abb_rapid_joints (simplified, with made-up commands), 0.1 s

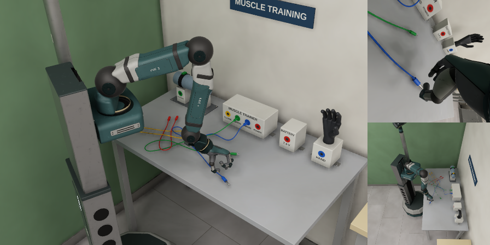R joints 26 66 128 -55 -31, 422 -180 52, -1 -34 -94, 100 -3 0, 11, tips 17 28 107, 17 65 108, 6 43 74. Torso joints 799. Base. Camera -254 -1352 1228, 33 76 -56, 90 -44 -6
MoveAbsJ [25.8,66.1,127.5,-54.8,-31.1], v10, fine, tool0;
g_MoveTo 10.8;
Set_thumb [17.4,28.5,106.6];
Set_index [17.4,65.2,107.7];
Set_middle [6.5,43.4,73.7];
Set_torso [799.4];
Set_base [0.0,0.0,0.0];

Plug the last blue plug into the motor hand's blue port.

MoveAbsJ [25.8,68.0,125.8,-55.0,-31.2], v80, fine, tool0;
g_MoveTo 11.1;
Set_thumb [17.4,28.4,106.6];
Set_index [17.3,64.8,107.3];
Set_middle [6.4,44.0,73.4];
